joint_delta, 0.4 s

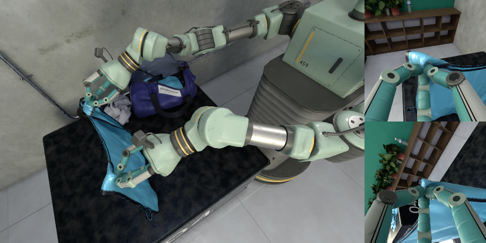R joints 84 20 -43 54 50 -67 -137, 854 -258 449, 92 0 -40, -40 6 -92, 0, tips 0 -9 144, 5 5 146, -8 2 148. L joints 96 5 -81 45 -148 47 -28, 856 14 448, 92 -21 -32, -4 -89 46, 0, tips 0 5 147, 8 -7 146, -3 -5 148. Torso joints 215. Camera 766 204 834, -22 -50 -83, -85 52 -9

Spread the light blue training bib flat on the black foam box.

R537466488390445645430542t500527481i466478464m538480462 L497447539361501357497551t500468474i464523465m538525459
